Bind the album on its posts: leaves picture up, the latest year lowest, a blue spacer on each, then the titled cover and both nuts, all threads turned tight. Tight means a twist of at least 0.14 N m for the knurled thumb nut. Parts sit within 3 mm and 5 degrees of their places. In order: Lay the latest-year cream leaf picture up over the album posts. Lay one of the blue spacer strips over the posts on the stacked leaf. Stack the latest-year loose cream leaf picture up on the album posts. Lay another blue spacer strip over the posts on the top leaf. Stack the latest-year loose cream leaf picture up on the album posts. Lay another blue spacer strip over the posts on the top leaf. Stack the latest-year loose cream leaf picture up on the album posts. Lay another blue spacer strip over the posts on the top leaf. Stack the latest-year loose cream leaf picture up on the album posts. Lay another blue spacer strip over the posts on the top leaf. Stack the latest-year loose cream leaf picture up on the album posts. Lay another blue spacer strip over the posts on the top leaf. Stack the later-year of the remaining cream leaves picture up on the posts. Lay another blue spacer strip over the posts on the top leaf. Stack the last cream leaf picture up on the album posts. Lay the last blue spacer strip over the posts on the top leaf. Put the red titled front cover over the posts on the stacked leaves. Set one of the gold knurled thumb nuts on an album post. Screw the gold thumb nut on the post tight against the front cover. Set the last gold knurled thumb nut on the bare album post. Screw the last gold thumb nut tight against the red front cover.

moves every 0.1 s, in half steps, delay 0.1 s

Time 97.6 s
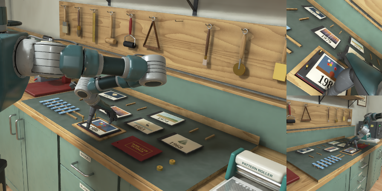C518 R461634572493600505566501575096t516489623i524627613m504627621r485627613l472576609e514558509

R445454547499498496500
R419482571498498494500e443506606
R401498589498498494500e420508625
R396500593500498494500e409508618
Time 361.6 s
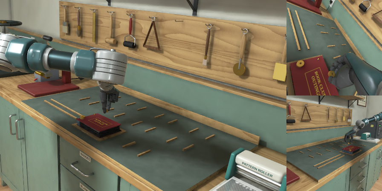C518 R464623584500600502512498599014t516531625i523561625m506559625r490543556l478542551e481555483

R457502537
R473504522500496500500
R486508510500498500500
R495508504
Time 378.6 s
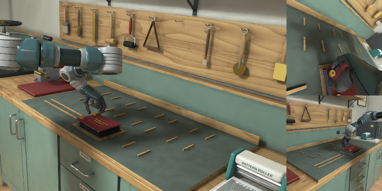C518 R453632593502600500597498524032t515524624i524571625m506571625r490540561l478540556e477555523

R497500497500402500500r500501503
R499500496501404502500r500500502
R501498496501404502500l500500501e518484410
R501498498501406502500
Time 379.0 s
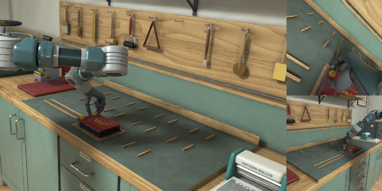C518 R453632592501600501560499580031t515524624i524570625m506570625r490540566l479539559e481552506

R502498499502414501500
R502500499502422501500e505482467
R502500499501430502500
R502498501500440500500
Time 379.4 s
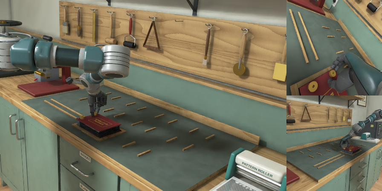C518 R454632592500600501504499600031t515524624i524570625m506570625r490540566l479539560e482548498

R501498502502448499500
R500500500502452499500
R502500501500450500500
R500500500499446498500
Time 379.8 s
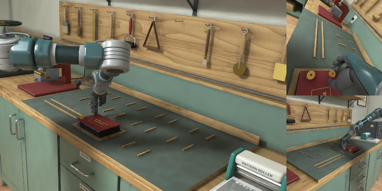C518 R454632593499600502468498595031t515524624i524570625m506570625r490540566l479539560e482546499

R496498501500444500500
R496500499500440500500
R498500501500426500500
R496498501500412500500e490550546
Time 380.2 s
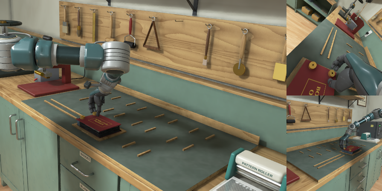C518 R455632593499600501438498579031t515524624i524570625m506570625r490540566l479539560e482549502

R497498503500404500500
R498500501498404501500
R497496503500402500500e474512591
R496498501498402501500
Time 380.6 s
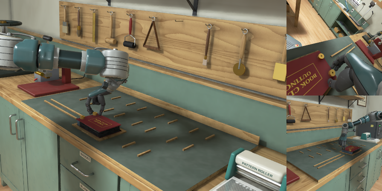C518 R454632594498600500402498518031t515524624i524570625m506570625r490540566l479539560e478557519

R496496501499402498500
R498498501499402498500e460504586
R498496501499402498500
R498496501498402499500e456486573
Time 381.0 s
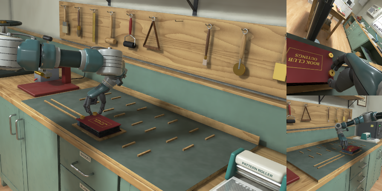C518 R454632594497600500412497452031t515524624i524570625m506570625r490540566l479539560e471558535

R496496499499402498500
R498496501499406498500
R498498499499430498500
R498498499499456498500
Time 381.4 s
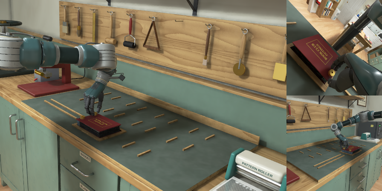C518 R453632594498600498460498408031t515524624i524570625m506570625r490540566l479539560e465556545

R499498498499480498500
R499498498
hold
hold
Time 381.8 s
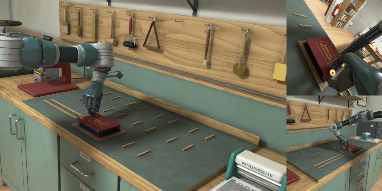C518 R453632594499600498472497404031t515524624i524570625m506570625r490540566l479539560e464556546

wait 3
R497500497
Re497492505
hold
hold
R498500499500502500500t500502500i500497500m500498500
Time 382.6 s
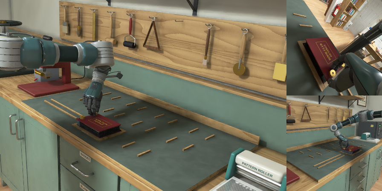C518 R453632594499600498472498404031t515524624i524570625m506570625r490540566l479539560e464555546

R498500499500506500500t500508500i500492500m500492500
R498500499502514499500t500503500i500497500m500497500
R499500498502520499500t500505499i500498499m500498499r500501499l500500499
R499500498500528500500t501508498i499496499m500497499r500500497l500500497
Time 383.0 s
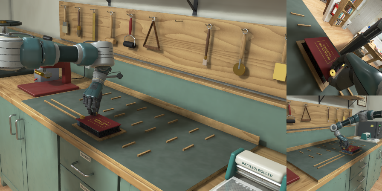C518 R453632594499600498466498406021t515529624i524565625m506566625r490540566l479539560e465555545

R499498498500542500500t501512496i499493498m500495498l501500497
R499498498502568499500t501510497r500500497l501501497
R499500498502594499500t501506499m500496499r500500497l501501498e532510451
R499500498502608499500t501506499r500500497l500500498
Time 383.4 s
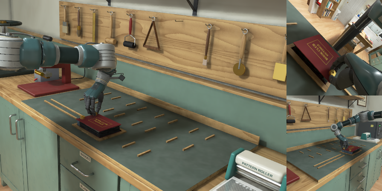C518 R454632594499600499434498425014t515534623i524563625m506564624r490540562l479540556e469557539

R499498496500612500500r500500497l500500498e542496423
R499500496502612499500t501508498i499494499m499495499r500500497l500500498
R499500496502612499500l500501498
R497500497502612499500t501510497i499493498m500495498r499501498l500501498
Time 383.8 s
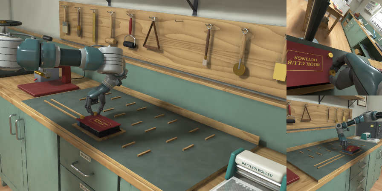C518 R454632593498600500400498492014t515534623i524563625m506563624r491540559l479540553e477556521

R497500497502612499500i499493498e527482405
R497498497502604501500t502511497r500501499l500501499
R497498497502596499500r500501499l500501499
R497498497502582499500t502509498i499494499m500496499e508480448
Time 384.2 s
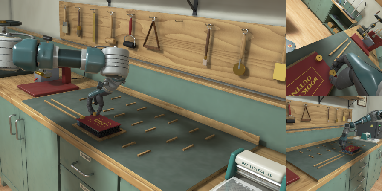C518 R454632593499600500417499556013t515534623i524562625m506562624r490541557l478541552e481553507

R495498497502566499500t502510497i498493498m500495499r500501499
R495498497502556501500t503508497i498494498r500501499
R495498497501552502500t503507498i499495499m500497499r500502499e502486487
R495498497500550500500
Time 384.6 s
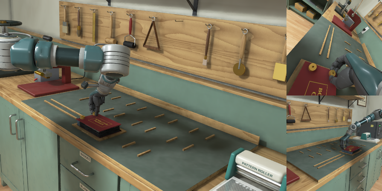C518 R454632593499600502458498591013t515534623i524562625m506562625r490542556l478542551e482549498

R493498498500550500500
R493498498500552500500t503509497i498494498m500496498
R493498498500554500500t503511497i498494498m500495498
R495498497500554500500m500494498
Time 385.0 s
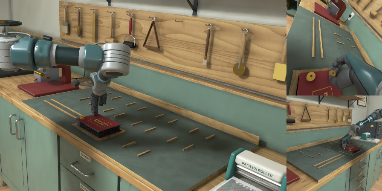C518 R454632592499600502487498599014t515534623i524562625m506563625r490543556l478542551e482549497

R493498498500566500500i499493498e499508519
R493498498499582498500
R494498500499596498500m500493497
R494498500500604500500e488516581
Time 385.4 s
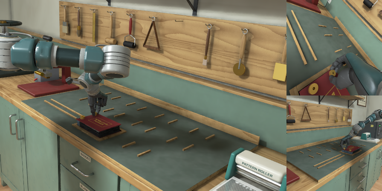C518 R454632592500600502533498594013t515535623i524562626m506563625r490543556l478542551e482551501

R494498500500610500500
R496498501498614499500e472518606
R496498501498614499500
R496496501498614499500e459522597
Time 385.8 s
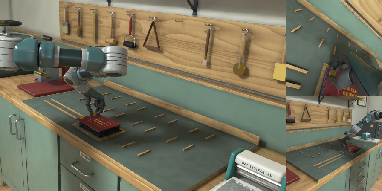C518 R453632592501600502592499538013t515534624i524562626m507563625r490543556l478542551e477556523

R496498501498614499500t504511496
R496498501498614499500e459522574
R496498501498598499500
R496496501498568501500
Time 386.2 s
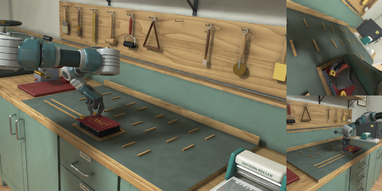C518 R453632593502600500593498462013t516534623i524562626m507563625r490543556l478542551e469560538

R496496499498538501500
hold
hold
Rt502507498i499495498m500497499
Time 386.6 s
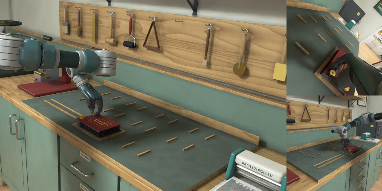C518 R453632593502600499581498442013t516534623i524562626m507562625r490543556l478542551e468562539

R498494499500498500500t501503499i499498499m500499499
R498494499500492500500t500499500i499500500m500501500
R498496499500486500500t500499500i500501500
R497496497500476500500t500498500i500501500m500501500
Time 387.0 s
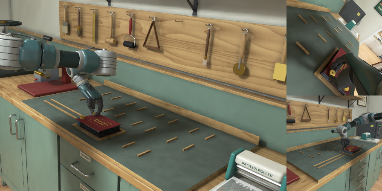C518 R453632593502600499583498445016t516533624i524564626m506564625r490543556l478542551e468561539

R497498497500464500500t500498500i500502500m500502500
R497498497500440500500t500495500i500505500m500505500r500499501l500500501
R497500497498418501500t499494501i500505500m500506500r500498504l501498503e527480457
R498498494498406501500t499494501m500503500r500499503l501497504
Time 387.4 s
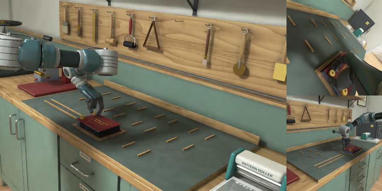C518 R453632593502600500597498474024t516529624i524568626m506568625r490543556l478542552e472559533

R498498494500404500500r500498506l500499504e533474434
R498500494500404500500r500500504l500499503
R497498497500404500500r500500504
R499498496501404502500r500500502l500500502
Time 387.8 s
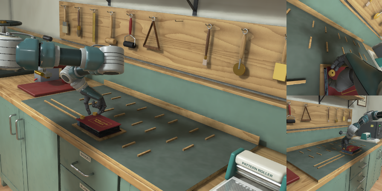C518 R453632592502600500592498540030t516525625i524570626m506570625r490541563l478539556e478554519

R499498496502402501500r500500502e521482408
R501498498502402501500l500500502
R499500498500404500500r500500502
R502500499500414500500r500499501l501500501
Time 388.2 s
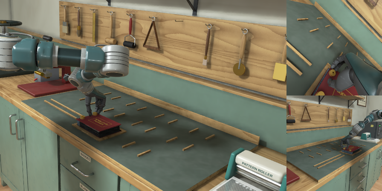C518 R453632592501600501553498585030t515525625i524570626m506570625r490541565l478539558e481552505

R502500499501424502500
R502498501501432502500
R502498499501440502500
R502498499502448499500
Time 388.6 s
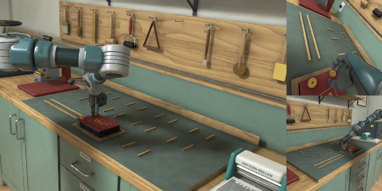C518 R454632592500600501494499600030t515525625i524570626m506570625r490540566l479539559e482549497

R502498501502452499500
R501500502500450500500
R498500501499446498500
R498500501500442500500
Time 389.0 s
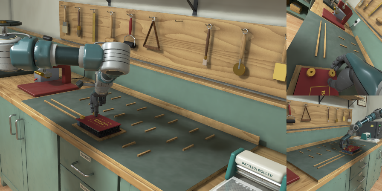C518 R455632593499600501464498593030t515525625i524570626m506570625r490540566l479539559e482548498

R498500499500440500500
R496500501500426500500
R496498501500412500500e490542553
R497498503500404500500
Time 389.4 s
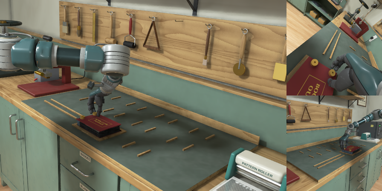C518 R454632593499600501423498563030t515525625i524570626m506570625r490540566l479539559e481553507

R498500501498404501500
R496498501500402500500e475512593
R496498501500402500500
R498496501499402498500t499499500
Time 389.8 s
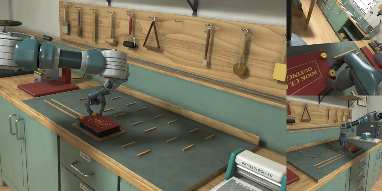C518 R454632593497600500400497501030t516525625i524570626m506570625r490540566l479539559e477557523

R498498501498402499500e459506589
R496498501498402499500e457496581
R496496501499402498500e458486572
R498496499499402498500
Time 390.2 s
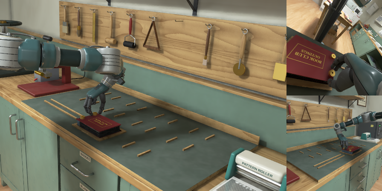C518 R453632594497600499422497438031t515524625i524570626m506570625r490540566l479539559e469557539

R498496499499408498500
R498498499499430498500
R498498499499456498500
R499498498499480498500
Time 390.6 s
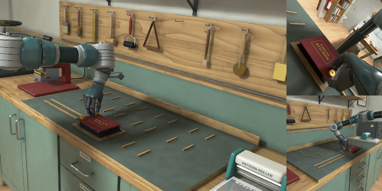C518 R453632594499600498467498406031t515524625i524570626m506570625r490540566l479539559e465556545

hold
hold
R498500499500500500500
hold
hold
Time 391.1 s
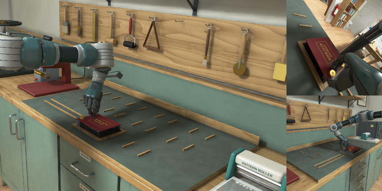C518 R453632594499600498472498404031t515524625i524570626m506570625r490540566l479539559e464556546

R498500499500504500500t500503500i500495500m500497500
R498500499500508500500t500509500i500493500m500492500e497496505
R498500499502512499500t500510500i500493500m500490500
R498498499502518499500t500505500i499493500m500495500
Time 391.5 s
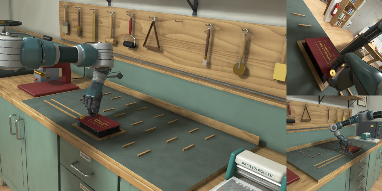C518 R453632594499600498469497405020t515529625i524565626m507565626r490540566l479539559e464555546

R498500499500528500500t500500499i499497499m500499499
R500500500500542500500t501505498i499496498m499496498
R500500500501570498500t501511497i499494498m499494498r500500497l500500498
R499500498502594499500t501513496i499492498m499492497e532506451
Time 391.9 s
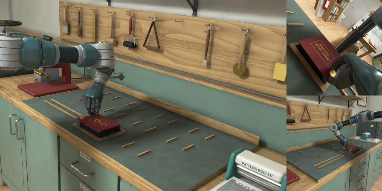C518 R453632594499600498453497412016t515532624i524563626m506564626r490540566l479539559e466556544

R499500498502608499500r500500497l501500497
R499500498502612499500t501508498m500494498r500500497
R497500497502614499500t501507498i498494498m501495498l501500498e544496408
R497500497502612499500t501508498i498493498r499500497l500500498
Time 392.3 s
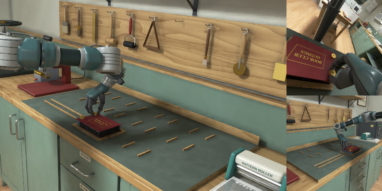C518 R454632594499600499407498464013t515534624i525562626m506562625r491540562l479539556e473557531

R499500496502612499500t502511497m500495498l500500498
R499498496502610501500t502510497m500496498r500501497l500500498e528486400
R497498497502604501500t502508497i499495498l500501498
R497498497502596499500t502509497i498494498r500501498l500501498e512478434
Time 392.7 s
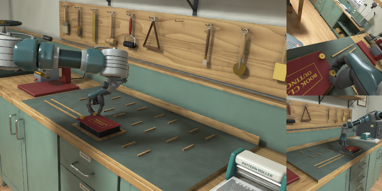C518 R454632593498600500413498548013t514534624i524561625m506562625r490540558l479540553e481554507

R497498497502582499500t502508497i498495498
R495498497502566499500t502508498r499501499l500501499
R495498497502556499500
R495496497500552500500t503507498m500496499r500501499l500501499e503482489
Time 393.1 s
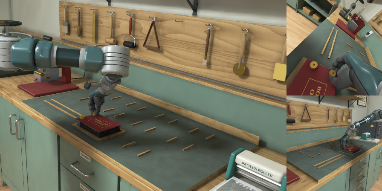C518 R454633593499600501450499586013t514533623i524561625m506562625r490541557l478541551e482550499

R495496497501552502500
R493496498501552502500
R493498496500552500500
R493496498500552500500
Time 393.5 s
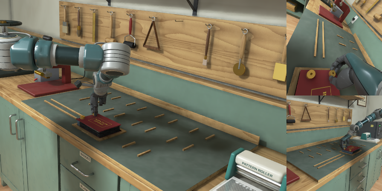C518 R454632592499600502484498599014t514533623i524561625m506562625r490542556l478542551e482549497

R495498497500554500500t503510497i499494498m500494497r499501500e500508506
R495498497499566498500t503511497i499493498m500493497
R495498497499580498500r500501500
R494496500500594500500m500492497e494512558
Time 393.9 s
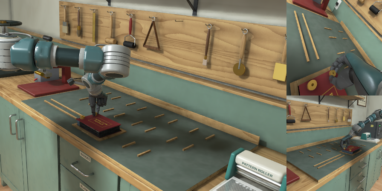C518 R454633592500600502525498597013t515535623i524561625m506563625r490543556l478542551e482551500

R494498500500606500500
R494498500499612498500
R496498499498614499500e472516606
R496498501498614499500
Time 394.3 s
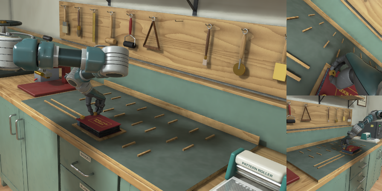C518 R453632592501600502583498555013t515535623i524562625m506563625r490543556l478542551e478555518

R496498501498614499500
R496496501498614499500e459528583
R496496501498614499500
R496496501498598499500
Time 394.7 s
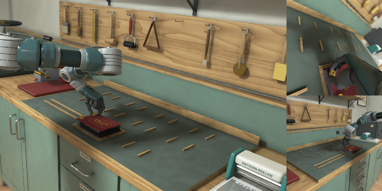C518 R453632593501600501598499480013t515534624i524561625m506563625r490543556l478542551e471560535

R496496499498568501500
R496496499498536501500e489502518
R495496497498516501500
Rt501506498i498495498m500495498
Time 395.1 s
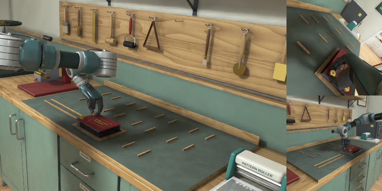C518 R453633593502600499582498442013t515534624i524561625m506562625r490543556l478542551e468562539

Rt501507498i498494498
Rt501508497i498493498m500494497
R496496499500498500500t501505499i499496499m500497499
Rt500501500i500499500m500499500
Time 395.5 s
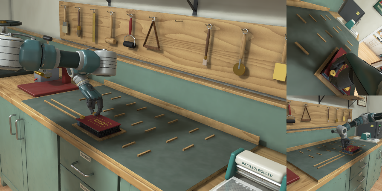C518 R453632593501600499581498441013t516534624i524562625m506563625r490543556l478542551e468562540

R496494499500494500500t500499500i500501500m500501500
R495494497500490500500t500498500i500501500m500501500
R497496497500482500500t500498500i500502500m500502500
R497498497500472500500t500497500i500502499m500502499
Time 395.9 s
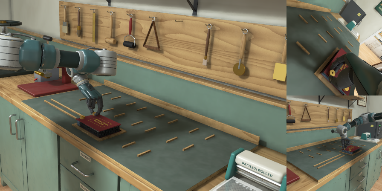C518 R452632593501600499584498445018t515532624i524565626m506565626r490543556l478542551e468561539

R497500497500454500500t500494500i499505499m500506499r500499502l500499501
R499500496500430500500t500494500r500499504l501498505
R499498496500412500500t500495500m500503500l500499504
R498498494500404500500r500498506l500499503e531476441
